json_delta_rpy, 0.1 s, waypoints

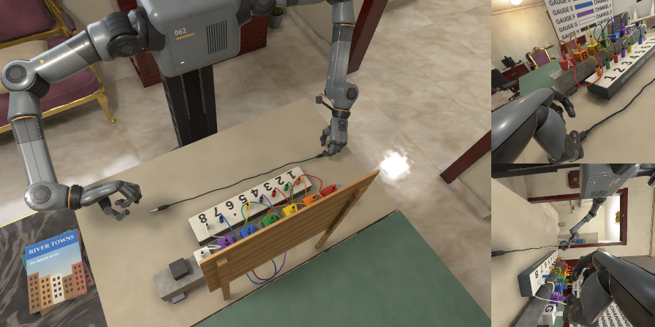R 484 -383 1053, 65 44 -62, -34 90 28, 12, tips 17 26 107, 26 66 109, 6 44 75, -13 40 67. L 490 307 890, -1 -30 -95, -94 32 -9, 13, tips 17 -26 107, 26 -67 109, 6 -44 75, -13 -40 66. Base. Camera 931 -297 1896, -44 26 -86, 47 88 3

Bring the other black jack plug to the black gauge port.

{"right": {"position": {"x": -10.4, "y": 33.8, "z": -35.0}, "rotation": {"roll": -9.2, "pitch": 6.1, "yaw": 9.2}, "thumb": {"thumb_x": -0.4, "thumb_y": -1.3, "thumb_z": 0.8}, "index": {"index_x": 0.1, "index_y": -0.1, "index_z": 0.0}, "middle": {"middle_x": 0.0, "middle_y": -0.5, "middle_z": -0.8}, "ring": {"ring_x": -0.1, "ring_y": 0.0, "ring_z": 0.1}}, "left": {"position": {"x": -1.9, "y": -3.5, "z": 12.0}, "rotation": {"roll": 10.3, "pitch": -3.7, "yaw": -23.5}, "grip": 0.14, "thumb": {"thumb_x": 0.0, "thumb_y": 0.8, "thumb_z": 0.2}, "index": {"index_x": 0.2, "index_y": -0.8, "index_z": -0.2}, "middle": {"middle_x": 0.0, "middle_y": 0.0, "middle_z": -0.1}, "ring": {"ring_x": -0.2, "ring_y": -0.3, "ring_z": -0.1}}, "base": {"forward": -0.1, "left": 0.0, "turn_left": 0.0}}
